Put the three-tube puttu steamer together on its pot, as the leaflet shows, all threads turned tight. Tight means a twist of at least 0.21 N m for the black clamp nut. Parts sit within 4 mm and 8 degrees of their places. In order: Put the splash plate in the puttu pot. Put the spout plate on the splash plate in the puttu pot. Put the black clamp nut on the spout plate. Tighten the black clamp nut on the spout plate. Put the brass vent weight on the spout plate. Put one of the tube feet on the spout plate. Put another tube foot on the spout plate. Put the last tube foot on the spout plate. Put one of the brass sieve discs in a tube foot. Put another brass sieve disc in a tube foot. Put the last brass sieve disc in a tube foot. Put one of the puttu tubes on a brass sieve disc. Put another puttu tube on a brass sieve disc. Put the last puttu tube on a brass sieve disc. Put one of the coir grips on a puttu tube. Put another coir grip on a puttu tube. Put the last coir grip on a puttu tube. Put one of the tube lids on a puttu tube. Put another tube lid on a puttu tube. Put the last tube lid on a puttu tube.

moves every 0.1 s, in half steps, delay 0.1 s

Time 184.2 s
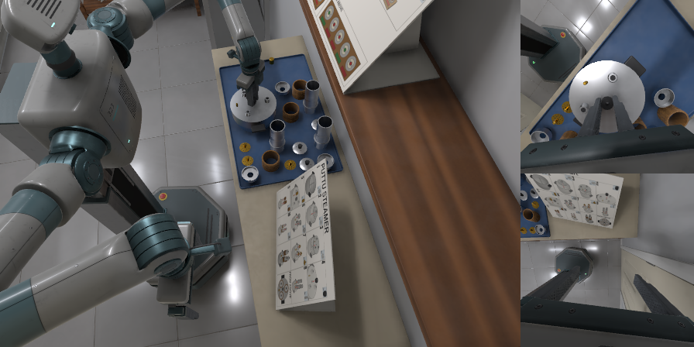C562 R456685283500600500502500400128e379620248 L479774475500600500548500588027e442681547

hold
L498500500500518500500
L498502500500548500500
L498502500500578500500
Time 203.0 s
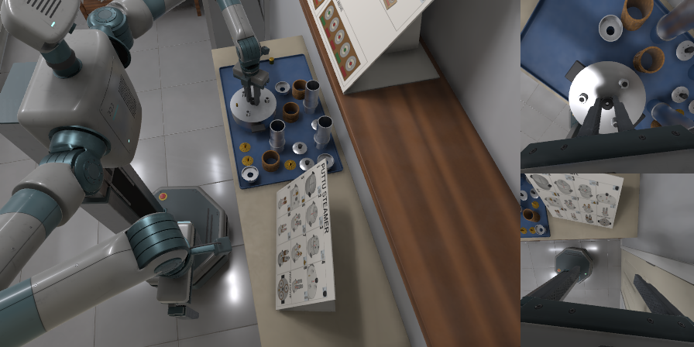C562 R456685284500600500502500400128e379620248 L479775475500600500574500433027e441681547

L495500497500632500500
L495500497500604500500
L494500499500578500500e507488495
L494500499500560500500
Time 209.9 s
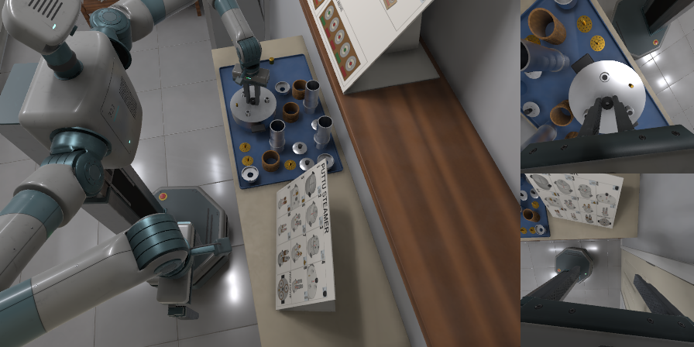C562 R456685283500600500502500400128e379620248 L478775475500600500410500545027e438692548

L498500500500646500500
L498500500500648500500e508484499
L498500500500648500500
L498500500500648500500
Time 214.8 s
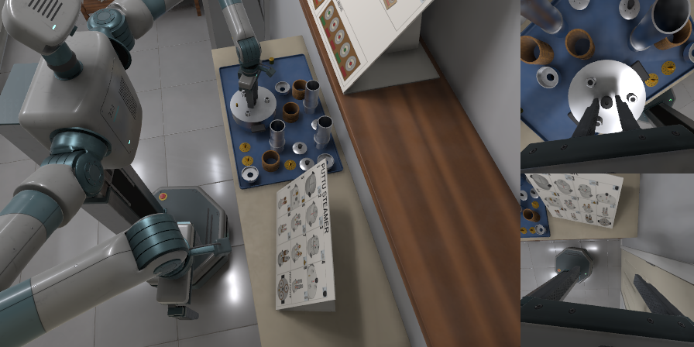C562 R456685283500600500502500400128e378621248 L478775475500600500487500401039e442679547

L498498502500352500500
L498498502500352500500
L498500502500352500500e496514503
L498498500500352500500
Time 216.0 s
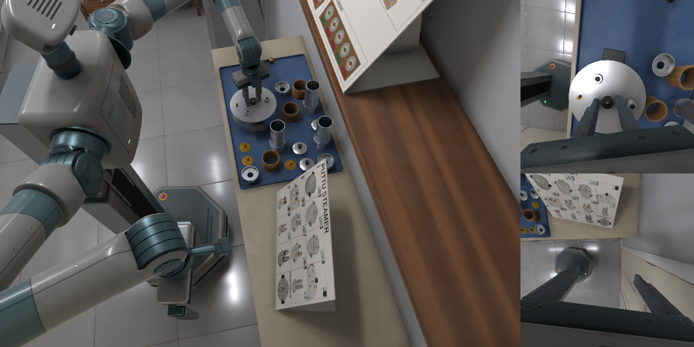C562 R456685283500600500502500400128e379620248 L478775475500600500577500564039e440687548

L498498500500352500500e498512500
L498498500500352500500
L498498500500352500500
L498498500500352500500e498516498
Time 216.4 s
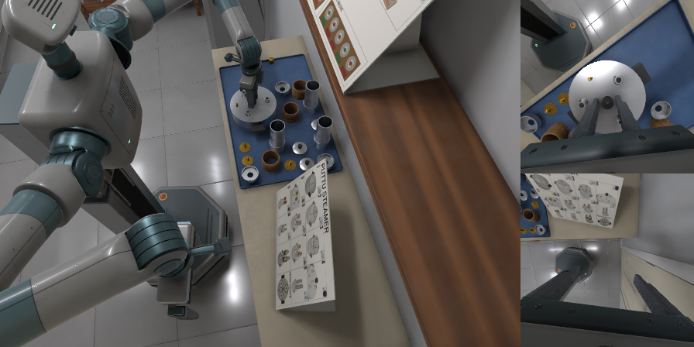C562 R456685283500600500502500400128e379621248 L478775475500600500518500598039e439688548

L496500501500352500500
L498498500500352500500
L498500500500352500500e498510500
L498498500500352500500
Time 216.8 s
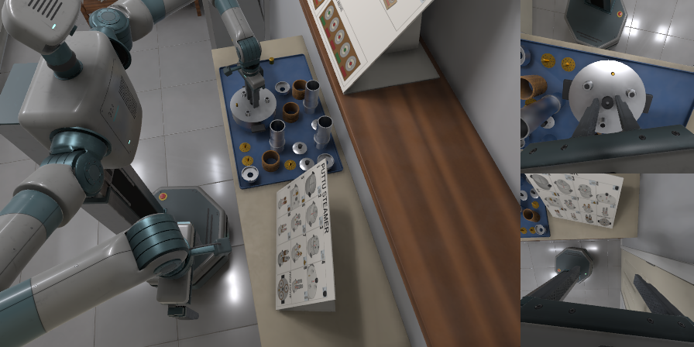C562 R456685283500600500502500400128e379621248 L478775475500600500434500575039e438691548

L498498502500356500500
L498498500500388500500
L498498500500432500500
hold
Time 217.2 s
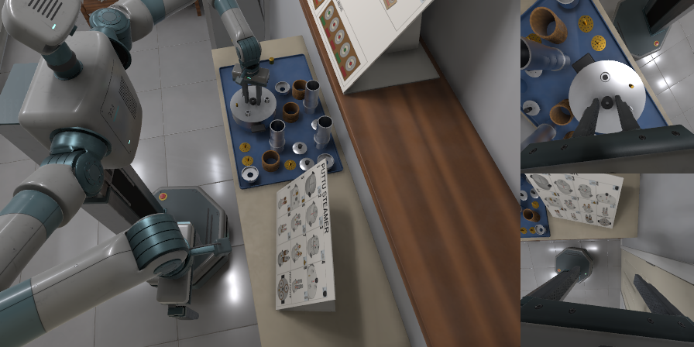C562 R456685283500600500502500400128e379621248 L478775475500600500401500513039e437693548

L498498500
hold
hold
L498500500500500500476
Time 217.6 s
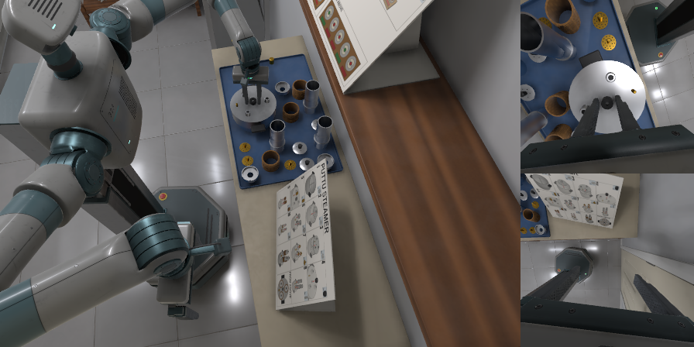C562 R456685283500600500502500400128e379621248 L478774475500600500400500506039e437693548

hold
hold
hold
L496500501500502500500
L496500503500536500500
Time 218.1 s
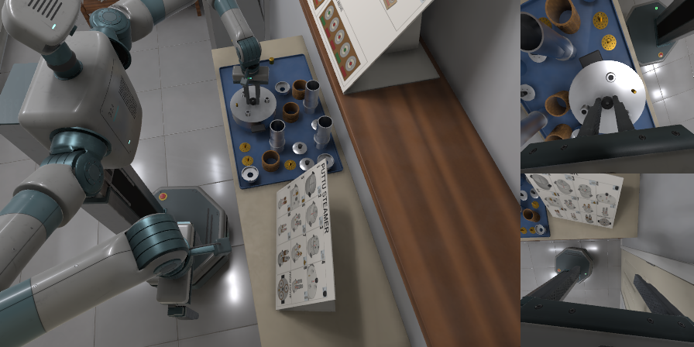C562 R456685283500600500502500400128e379621248 L479774475500600500400500506027e437693548

L496500503500580500500
L496500503500618500500e508486497
L498500500500638500500
L498500500500644500500
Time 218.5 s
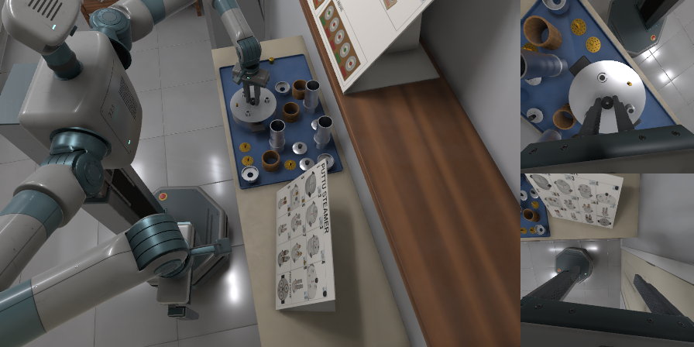C562 R456685283500600500502500400128e379621248 L478774475500600500415500553027e438692548

L498500500500648500500e510482497
L498500500500648500500
L498500500500648500500
L498500500500648500500
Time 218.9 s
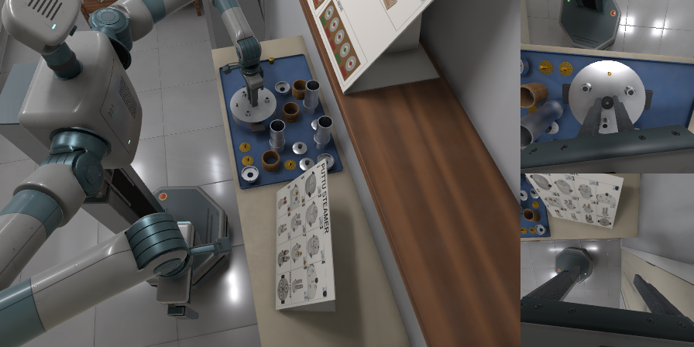C562 R456685283500600500502500400128e379621248 L478774475500600500478500598027e439689548

L498500500500650500500e508486497
L498500500500650500500
L498500500500650500500
L498500498500648500500e510480497
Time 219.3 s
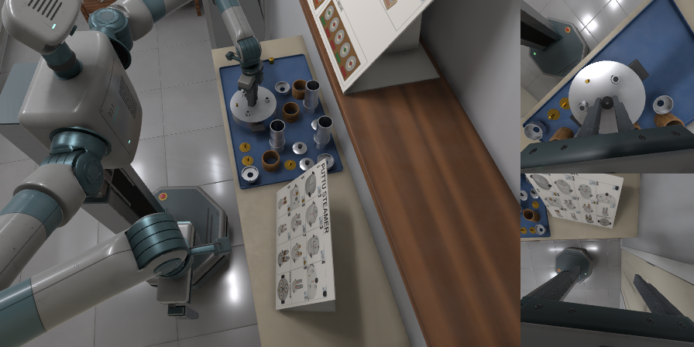C562 R456685283500600500502500400128e379621248 L478775475500600500555500583027e439687548

L498500498500648500500
L498500498500648500500
L498500498500648500500
L498500498500650500500e508484497
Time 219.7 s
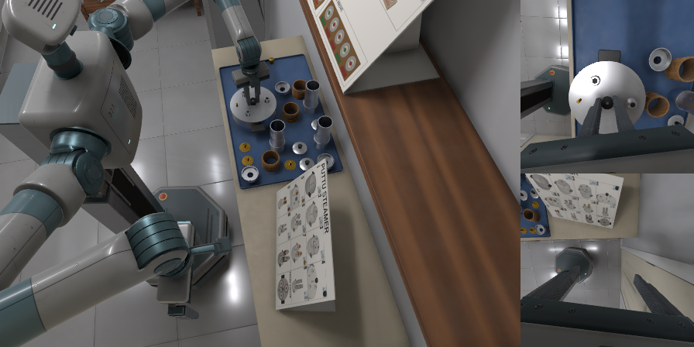C562 R456685284500600500502500400128e379621248 L478775475500600500598500519027e440684548

L498500498500650500500
L498500498500650500500
L498500498500646500500
L496500499500624500500e506488497
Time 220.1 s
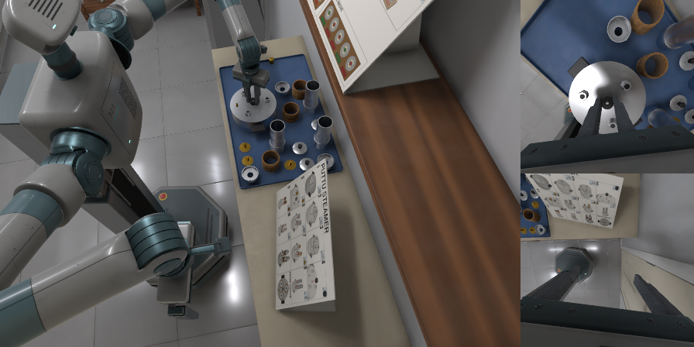C562 R456685283500600500502500400128e379621248 L479775475500600500587500451027e441683547

L496500499500594500500
L496500499500566500500
L496500499500552500500
L496500499500546500500
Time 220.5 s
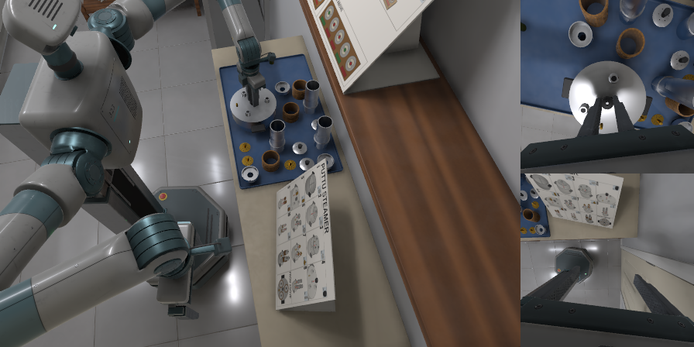C562 R456685283500600500502500400128e378621248 L479775475500600500548500412027e442681547

L496500499500546500500
L496500499500546500500
L496500499500546500500
L496500499500544500500e506490497
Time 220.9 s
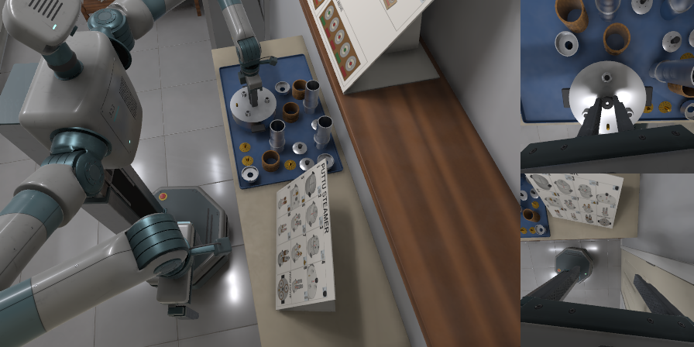C562 R456685283500600500502500400128e378621248 L479775475500600500528500404027e442680547

L496500499500544500500
L496500499500544500500
L496500499500546502500
L496500499500546502500
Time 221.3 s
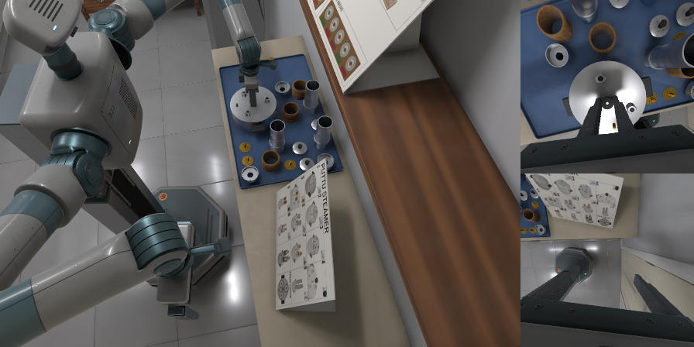C562 R456685283500600500502500400128e378621248 L479775475501600500502500400027e442679547

L496500499500546502500
L496500501500540500500
L498500500500530500500
L498500500500522498500
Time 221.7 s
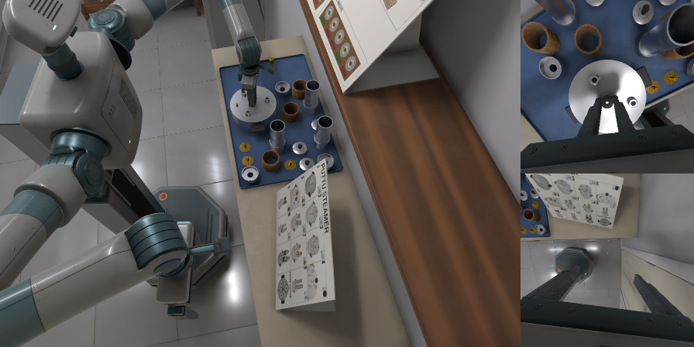C562 R456685283500600500502500400128e379621248 L478775475500600500480500402027e443679546

L500500500498518500500
L500500498498516500500
L498498498500516500500
L498498498500524500500
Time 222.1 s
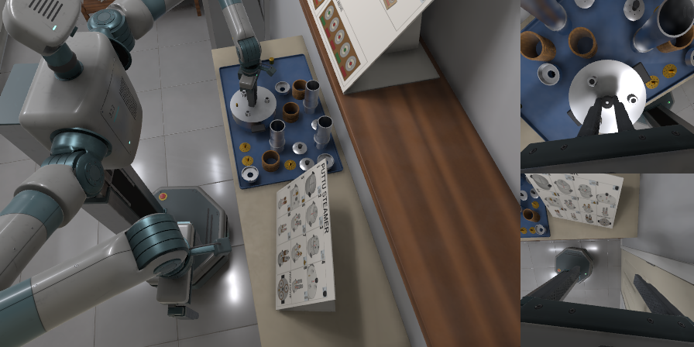C562 R456685283500600500502500400128e379621248 L478775475500600500472500404027e443679546

L498498498500532498500
L500498498500534500500
L500498498500528500500
L500498498498522500500
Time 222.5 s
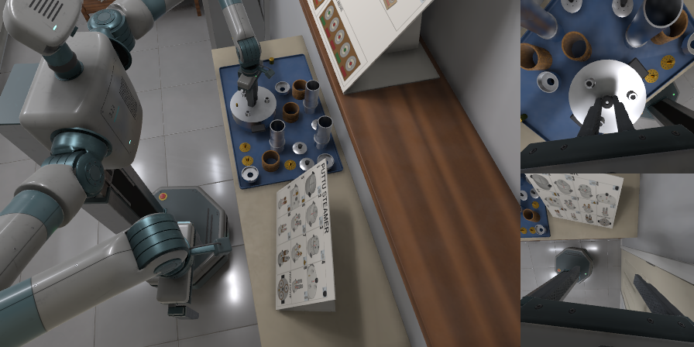C562 R456685284500600500502500400128e378621248 L478775475500600501457500410027e443678546

L498498500500496500500
hold
hold
hold
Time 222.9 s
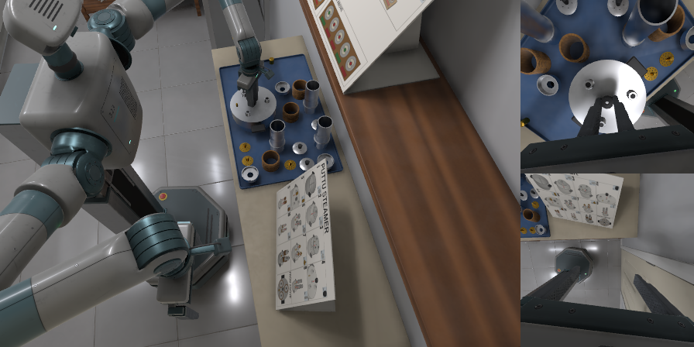C562 R456685283500600500502500400128e378621248 L478775475499600501456500410027e443678546

hold
L498498500500496500519
hold
hold
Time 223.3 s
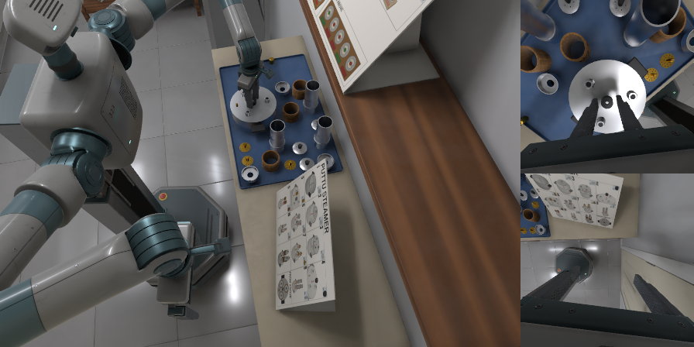C562 R456685283500600500502500400128e378621248 L478775475499600501458500409046e443678546

hold
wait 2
L498478502500500498500
L499458506500498498500
L503450520498494498500
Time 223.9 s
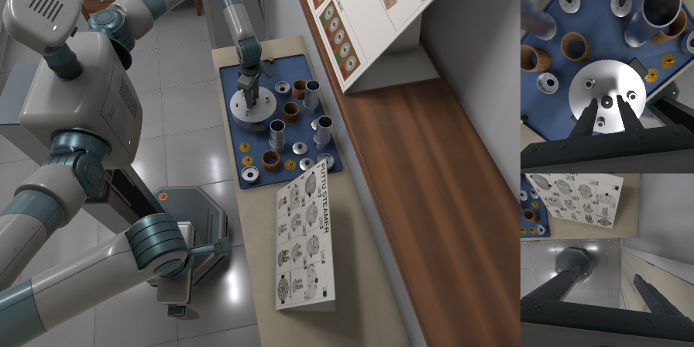C562 R456685283500600500502500400128e378621248 L478774475500600501459500409046e442677547

L506460540498490498500
L514482571500482500500
L522502600500474500500e441498539
L528516621500468500500e435502540
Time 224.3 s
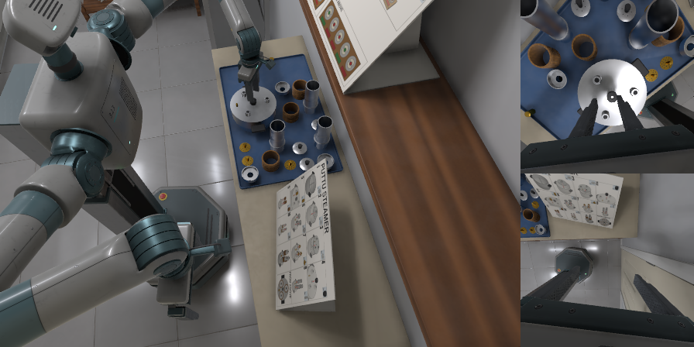C562 R456685283500600500502500400128e378621248 L480768482500600500465500406046e435676552

L529524633500466500500e431504540
L530524637500466500500e434506536
L530526637502464500500e445508528
L530524637502464500500e453506523
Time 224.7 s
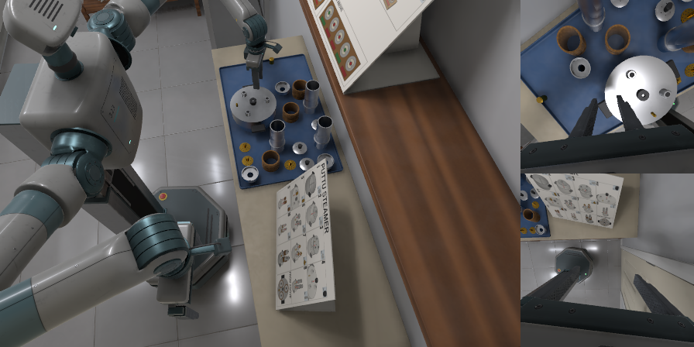C562 R456685284500600500502500400128e378621248 L484771499500600499480499402046e427676556

L530526635502464498500
L530524635502464498500
L530524637502464498500
L532524635502466498500
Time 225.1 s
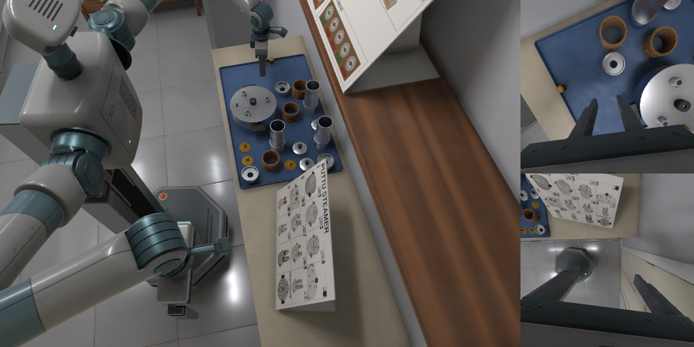C562 R456685283500600500502500400128e379621248 L489776523500600500501500400046e419678560

L529524633502466500500
L528522625502468500500
L526522613502470500500e511506494
L522526594502476498500
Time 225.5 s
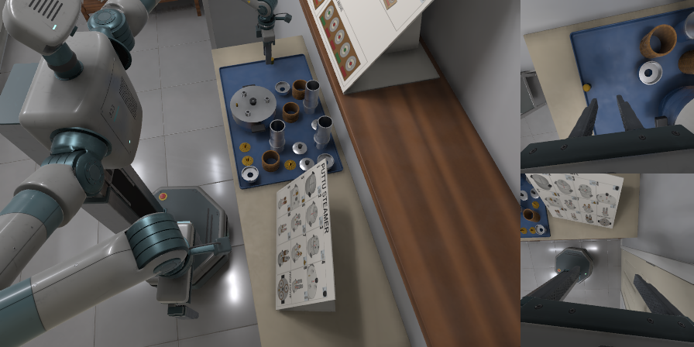C562 R456685284500600500502500400128e379621248 L494780543500600500519500402046e418680560

L517532572502480498500
L509538547
L506536527
L502530512
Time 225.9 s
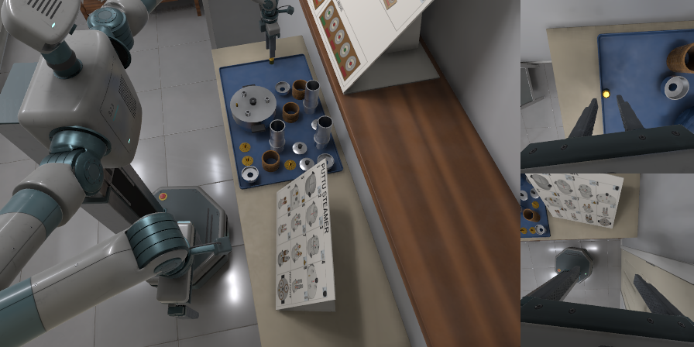C562 R456685284500600500502500400128e379620248 L497784554500600500529500404046e419681560

L499520504
L498512500500498500500
hold
hold
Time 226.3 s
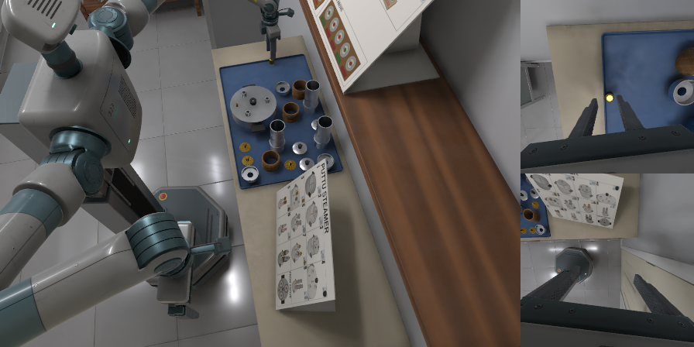C562 R456685284500600500502500400128e379620248 L497789556500600500530500405046e421683559

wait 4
L498496498
hold
hold
hold
L498522498
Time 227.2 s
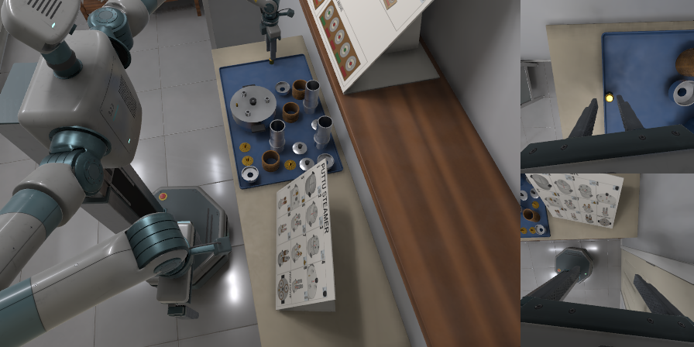C562 R456685284500600500502500400128e379620248 L497789555500600500531500405046e421683559

L498542498500502500500
L496552499
L498546498
L498528500
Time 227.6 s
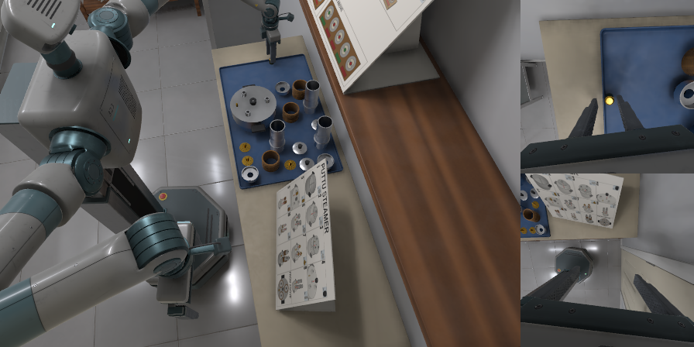C562 R456685284500600500502500400128e379620248 L497795555500600500530500405046e423685557

hold
hold
L498500498
hold
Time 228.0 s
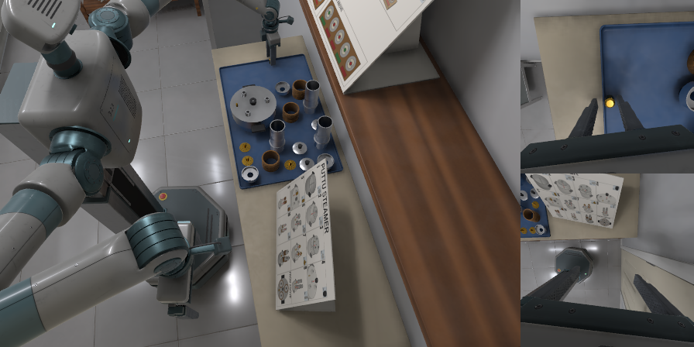C562 R456685284500600500502500400128e379620248 L497797555500600500530500405046e424686557

hold
L498498498500500500464
hold
hold
hold
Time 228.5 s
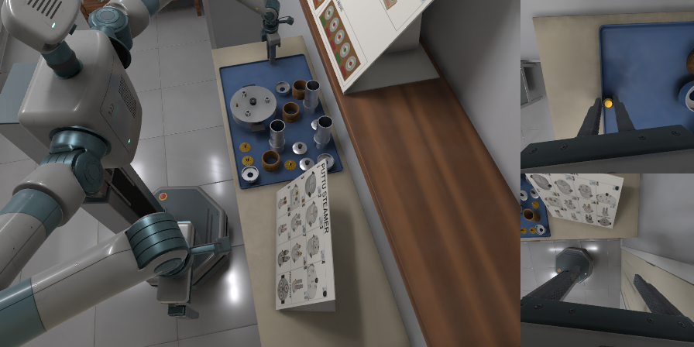C562 R456685284500600500502500400128e379620248 L497797555500600500530500405027e424686557

L499500504
hold
hold
hold
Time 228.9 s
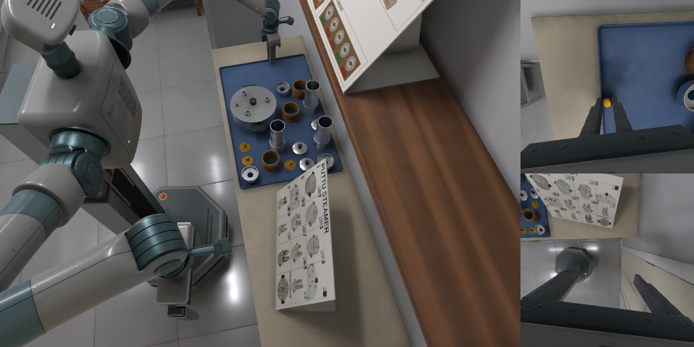C562 R456685283500600500502500400128e379620248 L497797554500600499530499404022e424686557

L497478505502498500500
L494456499502496500500
L485438480502488500500
L475434453502480500500
L462438417500470500500
